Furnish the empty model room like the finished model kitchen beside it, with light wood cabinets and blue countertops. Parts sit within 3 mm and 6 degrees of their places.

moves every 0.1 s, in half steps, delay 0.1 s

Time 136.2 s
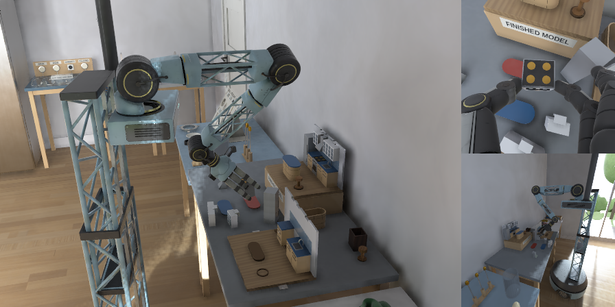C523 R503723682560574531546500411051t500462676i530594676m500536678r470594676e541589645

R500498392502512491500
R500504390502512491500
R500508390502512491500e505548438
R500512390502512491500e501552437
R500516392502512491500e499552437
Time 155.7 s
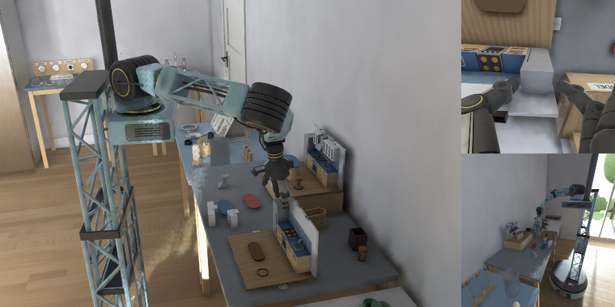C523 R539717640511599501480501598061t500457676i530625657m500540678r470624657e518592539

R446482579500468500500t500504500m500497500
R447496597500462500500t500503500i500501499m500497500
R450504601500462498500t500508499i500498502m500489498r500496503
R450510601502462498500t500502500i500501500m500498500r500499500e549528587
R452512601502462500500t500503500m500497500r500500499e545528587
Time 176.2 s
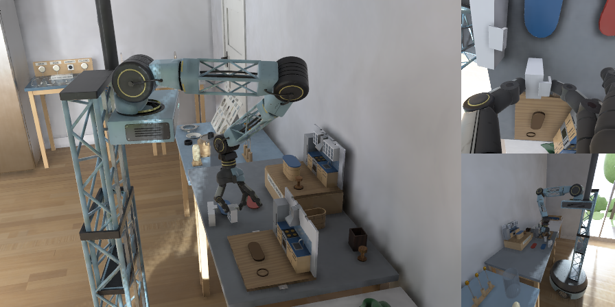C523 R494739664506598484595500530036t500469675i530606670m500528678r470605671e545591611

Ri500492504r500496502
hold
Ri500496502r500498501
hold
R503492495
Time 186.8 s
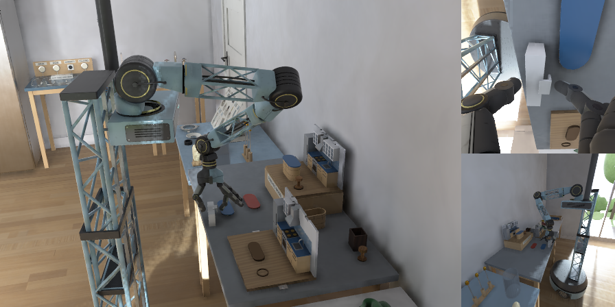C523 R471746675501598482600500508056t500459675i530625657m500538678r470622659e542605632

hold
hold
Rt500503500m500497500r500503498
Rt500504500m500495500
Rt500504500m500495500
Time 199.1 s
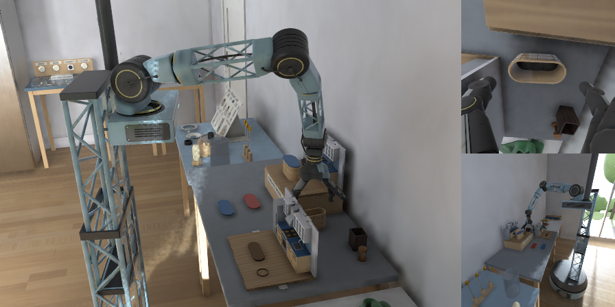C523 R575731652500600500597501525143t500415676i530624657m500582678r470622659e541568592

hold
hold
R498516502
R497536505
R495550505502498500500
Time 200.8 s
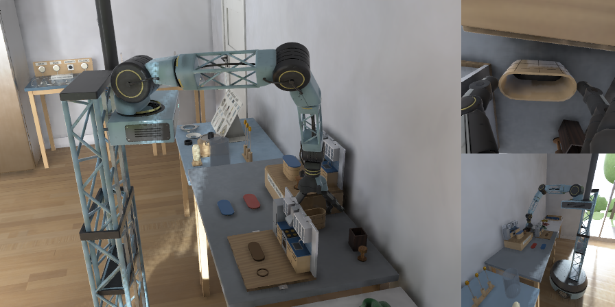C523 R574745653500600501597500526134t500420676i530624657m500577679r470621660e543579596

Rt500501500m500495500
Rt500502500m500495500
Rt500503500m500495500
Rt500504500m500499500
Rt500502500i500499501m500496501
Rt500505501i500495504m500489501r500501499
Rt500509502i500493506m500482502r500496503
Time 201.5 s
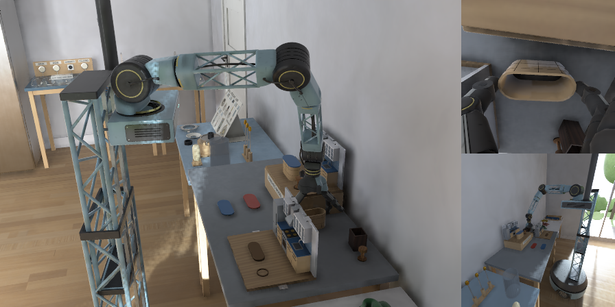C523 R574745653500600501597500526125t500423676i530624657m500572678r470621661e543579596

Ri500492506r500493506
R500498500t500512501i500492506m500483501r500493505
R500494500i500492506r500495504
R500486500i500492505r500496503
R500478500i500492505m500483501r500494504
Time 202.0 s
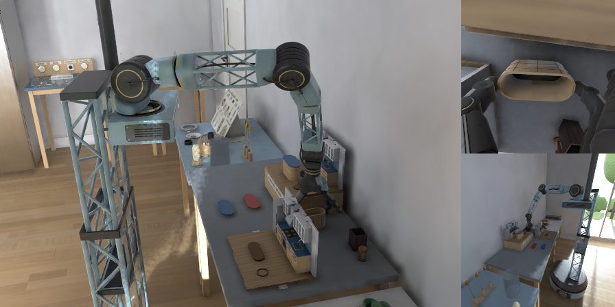C523 R574744653500600501597500526123t500424676i530613666m500570678r470611668e543578596

R500468500t500511502i500492505r500497502
R498462500i500492505
R498464500i500492504r500499500
R500472500i500491504
R500484502i500493504r500498501
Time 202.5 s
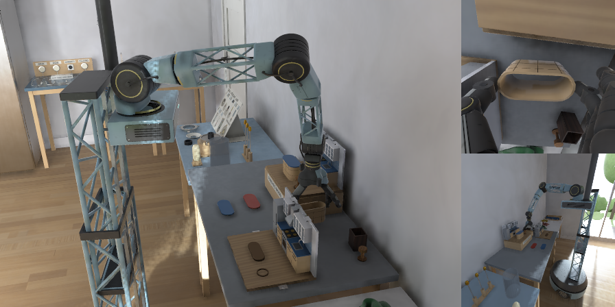C523 R574736652500600501597499526123t500424676i530600673m500570678r470606671e542572594

Rr500495503
hold
R500500498
hold
hold
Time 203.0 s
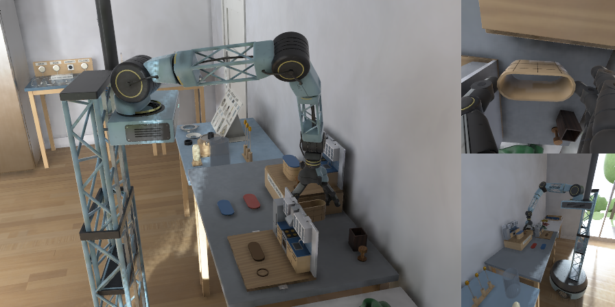C523 R574735653500600501597500526123t500424676i530595677m500570678r470601674e541570594

R500484500
R500466500
R500442500
R500426500
R500408500
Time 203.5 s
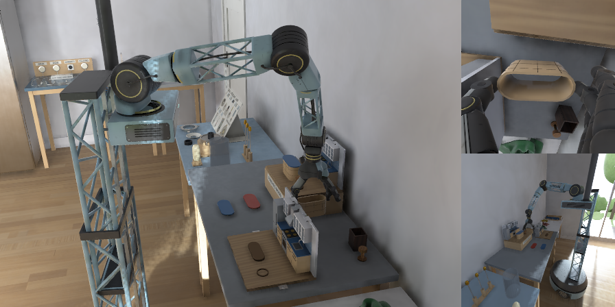C523 R574726653500600501597500526123t500424676i530595677m500569678r470601674e540565592

R498396500e476422482
R494390499500498502500e470414481
R487390494500494502500e465416474
R471396485498488502500e459418465
R454406474498482500500
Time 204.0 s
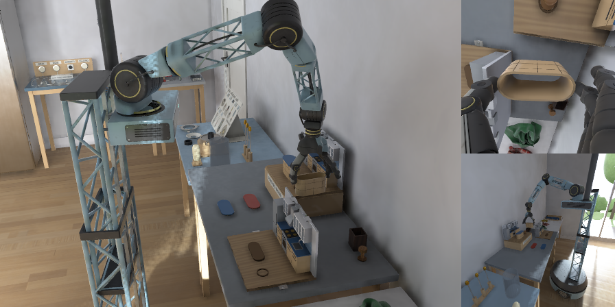C523 R572700652501600501596499529123t500424676i530595677m500570678r470601674e533545587

R433428466500474502500
R417450460500466502500
R410476454500462502500
R408492452500462502500
R410506452500462502500
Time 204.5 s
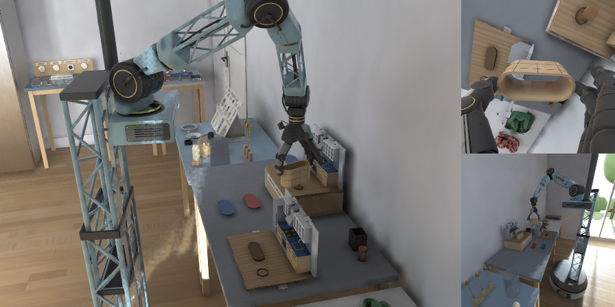C523 R553686642501600501584499554123t500424676i530595677m500570678r470601674e522527577

R414514453498462502500
R421522456498462502500
R427526459500462502500
R433530459500462502500
R440534460500462502500
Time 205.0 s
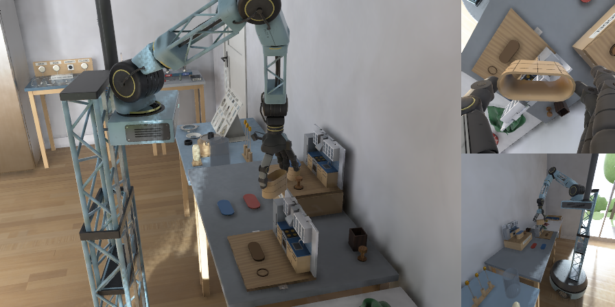C523 R532690631500600501561499579123t500424676i530595677m500570678r470601674e516524569

R448540461498462500500
R455544464498462500500
R463550466500462500500
R469554465500462502500
R475558466498462502500
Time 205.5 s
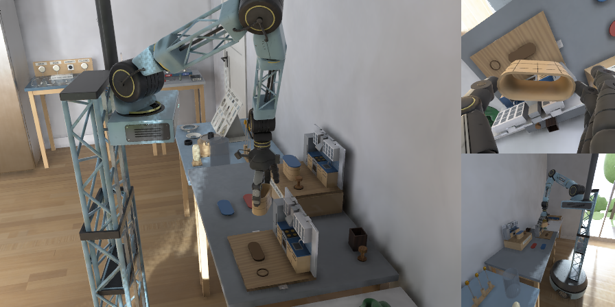C523 R520701621499600501531499595123t500424676i530595677m500570678r470601674e517530564

R482562469498462500500e530538519
R484568470500464500500e538536540
R486570470500464500500e542538549
R486578470500462500500e544552551
R488584470498464500500e544564549
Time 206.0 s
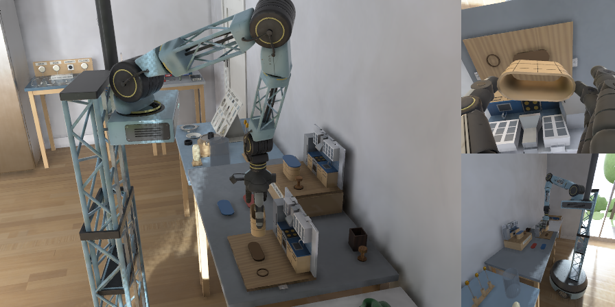C523 R516719613498600501497499600123t500424676i530595677m500570678r470601674e526540569

R490580479498474500500e541566543
R494570489500486498500e533564537
R497554494500494498500e522554520
R498540498e513540504
R502518500e504524497
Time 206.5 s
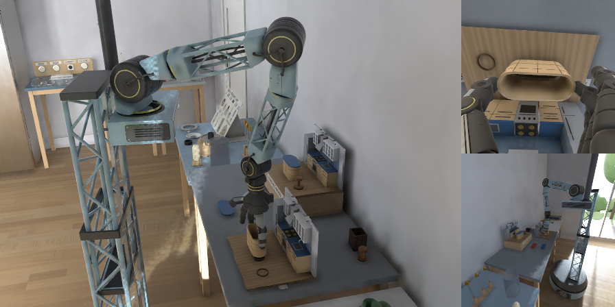C523 R514738609498600501480499598123t500424676i530595677m500570678r470601674e535558579

R500506500
hold
hold
R498496500
R498494502502500502500e502490512
R498498502e504496520
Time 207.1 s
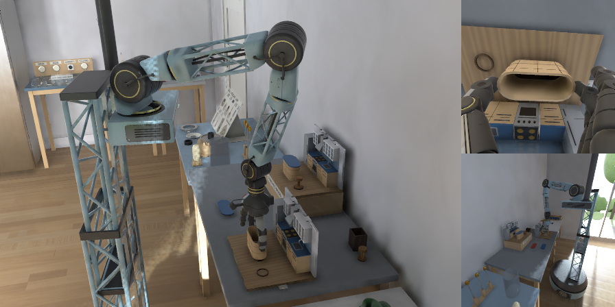C523 R514738609498600500480499598123t500424676i530595677m500570678r470601674e535559578

R498504500e505500517
R498508500e504508509
R500508500e503510504
R500510500e502514500
R500510500e502514500
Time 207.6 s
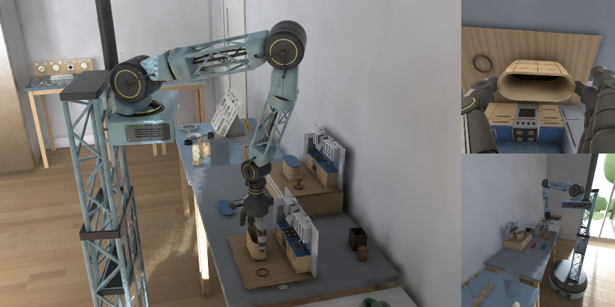C523 R513740609498600501480498598123t500424676i530595677m500569678r470601674e536560581

R500510500e502514500
R500510500e502512498
Re502506498
hold
hold
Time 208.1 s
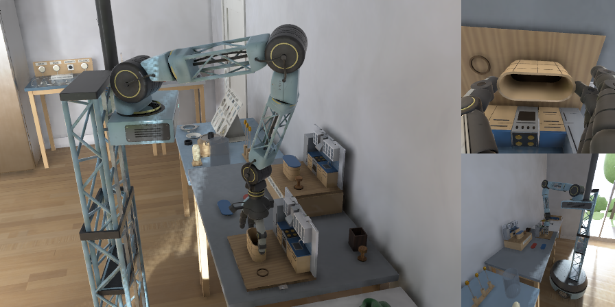C523 R513741609498600501480498598123t500424676i530595677m500569678r470601674e537562581

hold
Rt500509502m500488501
Rt500503501m500496501
R500500500t500499500m500501500
hold
Rt500499500m500501500
hold
Rt500497500m500503500
Rt500492501i500510495m500508500r500508495
Rt500491500i500517491m500511500r500513491
Rt500494500i500517490r500514491
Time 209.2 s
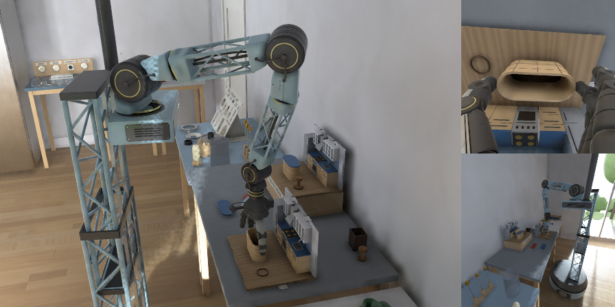C523 R513742609498600501480498598141t500415676i530603673m500579678r470607670e537562581

Ri500515490r500514490
Rt500501500i500511491r500511491
Ri500511491r500507494
R500498500t500502500i500508493r500505496
hold
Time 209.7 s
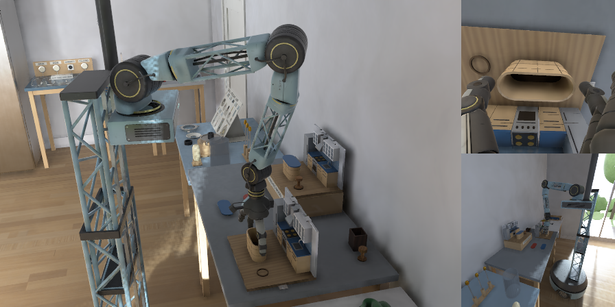C523 R513742609498600501480498598147t500414676i530621660m500583678r470620661e537562581

R500498500
R498498500
R500496500r500501499
hold
R500498500
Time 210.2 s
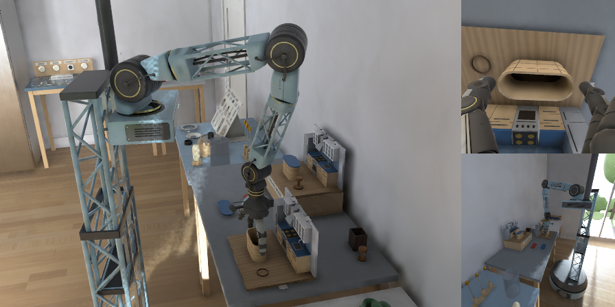C523 R514741609498600501480498598145t500415676i530624657m500583678r470624657e537561581

hold
hold
R500484500t500502500m500498500
R497468505500498500500t500505500m500495500
R492460522500488500500t500508500m500492500e497460529
R485462541500478500500t500510500m500490500e503462550
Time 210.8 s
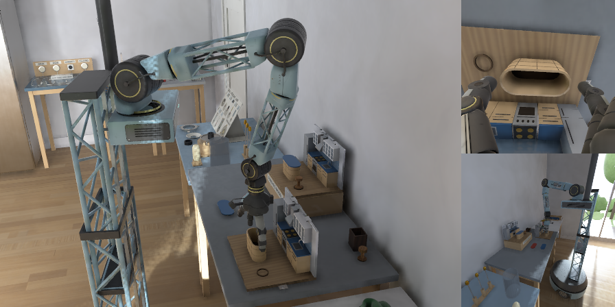C523 R513737610498600501479498598139t500418676i530624657m500580678r470625657e536557582

R481464561498468500500t500509500m500489500e508468574
R477468571498464500500t500507500m500489500e509472592
R473472576500460500500t500506500m500489500
R473474574500460500500t500506500m500489500
R475476574500460500500t500507499m500488500
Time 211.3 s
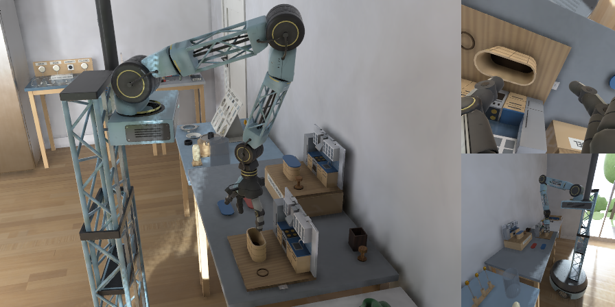C523 R508728626498600500450498587111t500429676i530624657m500563678r470625657e538549600

R473480574500462500500t500508499m500488500e497482602
R473484574500462498500t500508499i500501500m500489500e494488599
R473488572500462500500t500508500m500495500e490490601
R475492574500460500500t500509500m500497500e485492606
R475498576500460500500t500510500
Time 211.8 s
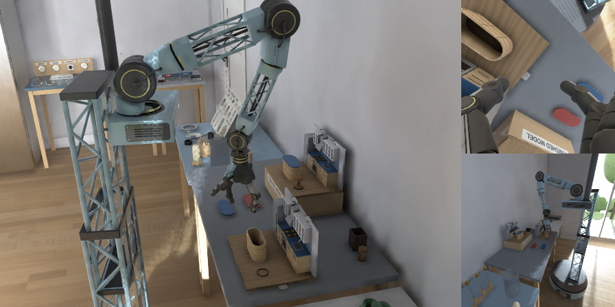C523 R501724645498600500424499565086t500439676i530625657m500549678r470625657e537545627

R473502574500460500500t500509500
R473506574500462500500t500501500i500499501m500494499r500499501
R473510574502462500500t500501500i500499500m500499500r500500499e473510597
R473514574502462500500t500503500i500499500r500500499e469514595
R473520572500460500500i500501499r500501499e465516598
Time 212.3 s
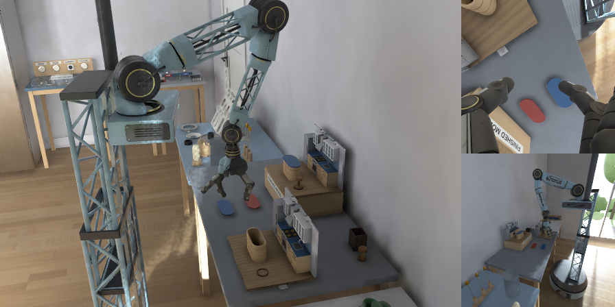C523 R494725664499600500406499534076t500447676i530623658m500546678r470624658e530545655

R473524574500460498500
R473526574500460498500
R475528574502462500500
R473532572502462500500e443524598
R474534568502464500500e430526605
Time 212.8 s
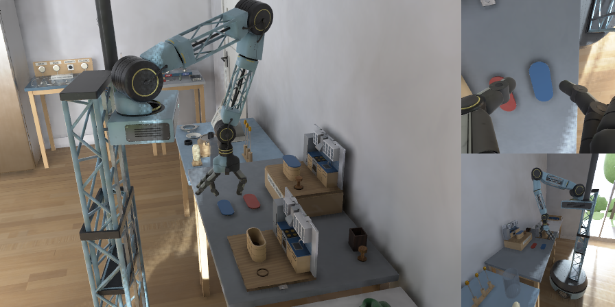C523 R487733685499600500400499496074t500450676i530625656m500547678r470625656e517551686

R477538561500468500500e429528599
R480540548500474500500e440532580
R491540528500484500500e458536557
R498534511e478532533
R500520500
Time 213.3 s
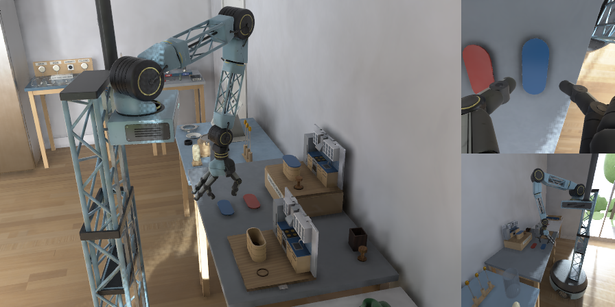C523 R484742695499600499403499476074t500450676i530625656m500547678r470625656e504558704

hold
hold
hold
R500500500
R502508500
R506524497502500498500e499526508
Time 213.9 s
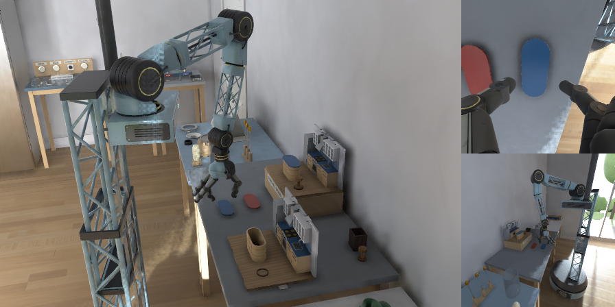C523 R484744695499600500403499477074t500450676i530625656m500547678r470625656e503560705

R509540496e497540515
R508552497e495554517
R506550499500502500500e491552518
R502540500e487542519
R500526500e487524517
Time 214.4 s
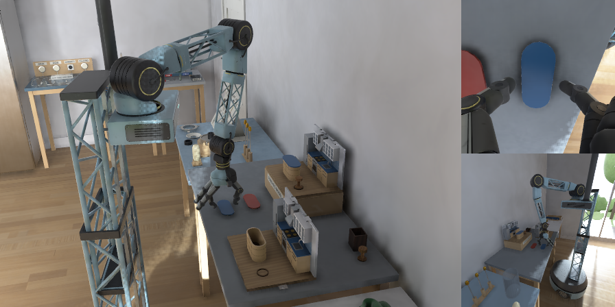C523 R485754695500600500403500477074t500450676i530625656m500547678r470625656e502570709

R500512500
hold
hold
R500502500m500501501
R500500500
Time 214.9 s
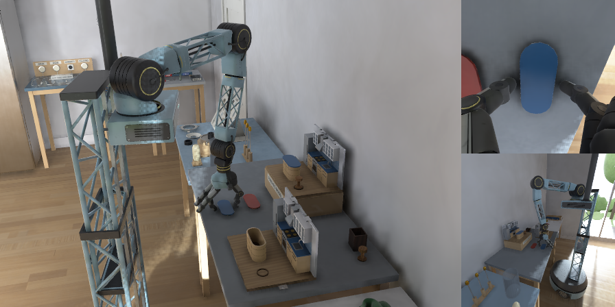C523 R485756695499600500403499477074t500450676i530625656m500547677r470625656e501573710

hold
R500500498m500501501
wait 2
Rt500502500m500499500
Rt500505500m500495500
hold
Rt500505500m500495500
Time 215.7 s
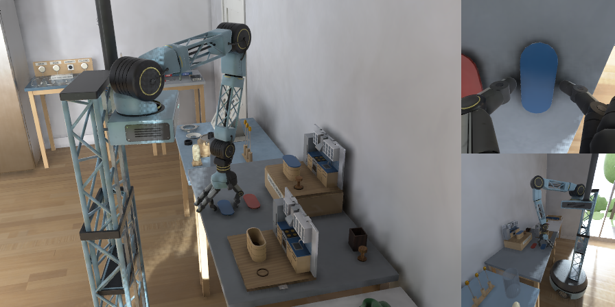C523 R485756695500600500403500477072t500451676i530625656m500547678r470625656e501573710

Rt500505500m500495500
Rt500505500m500495500
Rt500505500m500495500
Rt500505500m500495500
Rt500505500m500495500
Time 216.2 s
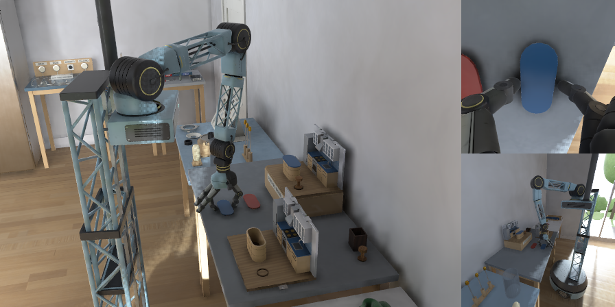C523 R485756694500600500403500477063t500458676i530625656m500544678r470625656e501573710

Rt500505500m500495500
Rt500505500m500495500
Rt500501500m500499500
Rt500502499i500498502m500495499r500498502
Rt500505499i500493506m500490499r500493506
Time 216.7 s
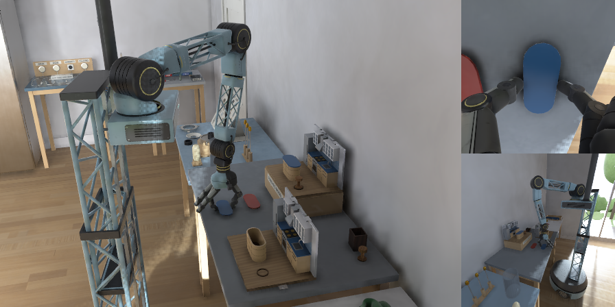C523 R485756694500600500403500477057t500463676i530625656m500543678r470625656e501573710

Rt500508498i500493506m500486498r500493506
R500498500i500492506r500492506
R500494500t500508498i500492506m500487498r500492506
R500488500i500492506r500492506
R500480500i500492505r500492505
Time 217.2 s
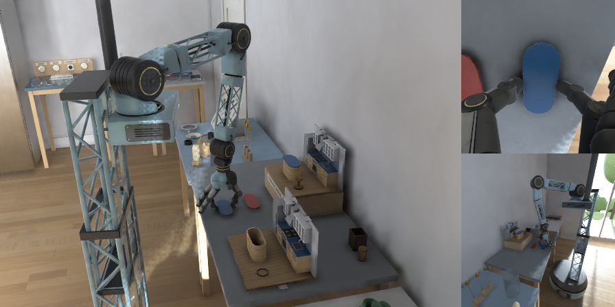C523 R485755695500600500403500477054t500463676i530615665m500541678r470614665e501573710

R500468500i500492505r500492505
R500460500i500492505r500492505
R500464498i500492505r500492505
R500472500i500492505r500492505
R500484498
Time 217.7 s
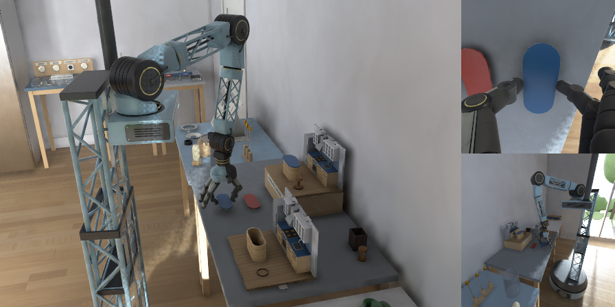C523 R485748695500600500403500477054t500464676i530603673m500541678r470603673e500565710

R500494500
hold
hold
R504492487
R509484474
R516474454
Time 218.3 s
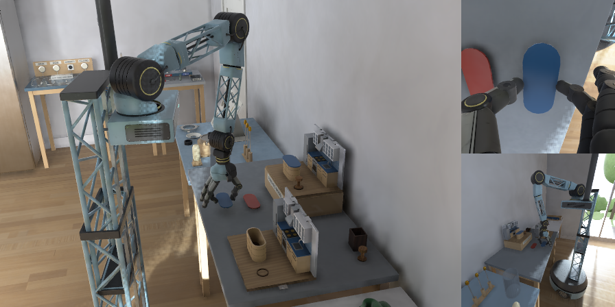C523 R485746694500600500403500477054t500464676i530598675m500541678r470598675e500562709

R520468441502500502500e547474447
R527460426e560466428
R531454415e560462420
R530450409502502500500e556458416
R530452409502502502500e545458425
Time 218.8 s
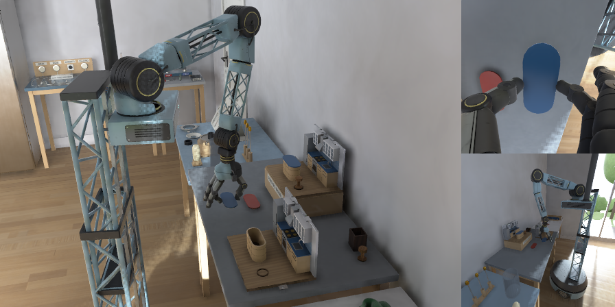C523 R491737678500600501403500477054t500464676i530598675m500541678r470598675e511555695

R532458407502502502500
R533462406
R533470402502500502500
R534476400
R534486398502502502500e542490407
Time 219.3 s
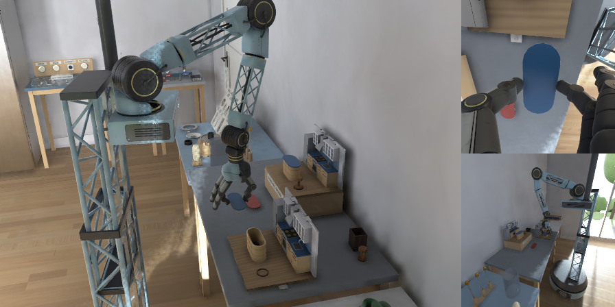C523 R499726654499600504402500479054t500464676i530598675m500541678r470598675e523545673

R534492398e537496406
R534500400502502500500
R536506398
R536512398502502502500
R533516402
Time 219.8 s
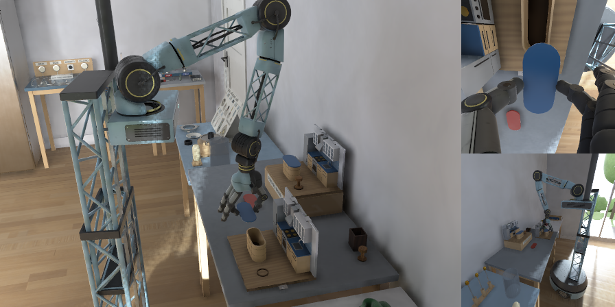C523 R508725628499600506402500480054t500464676i530598675m500541678r470598675e533545647

R529520415
R522522433502500500500e517518416
R513524461e512524445
R507524482e509526480
R502518498e506518501
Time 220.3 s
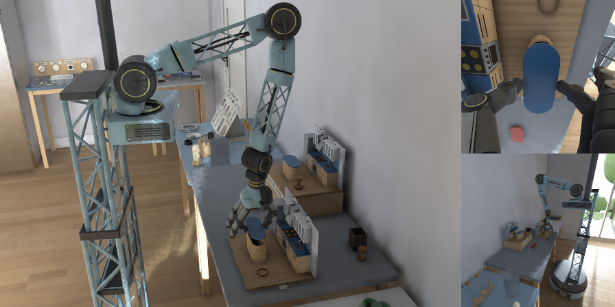C523 R514730609498600508402499480054t500464676i530598675m500541678r470598675e538549622

hold
hold
hold
R498500500
R498502500498502502500
